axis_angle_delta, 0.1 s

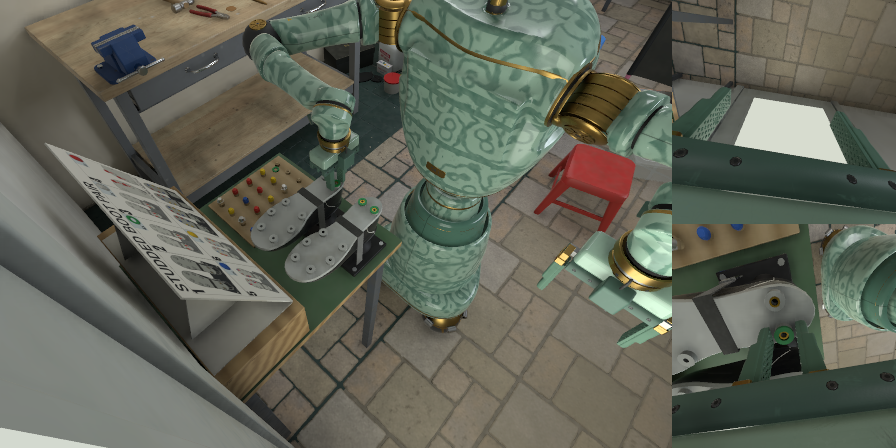R 396 -122 143, 0 0 -100, -100 -5 0, 26. L 407 412 307, 0 0 -100, 0 100 0, 110. Base. Camera 804 332 830, -38 -43 -82, -73 69 -2

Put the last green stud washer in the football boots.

right position: 0.0 0.0 0.6; rotation: -0.64 -0.76 -0.10 0.1; gripper: 3.5
left position: 0.0 0.0 0.0
base: 0.0 0.0 0.0
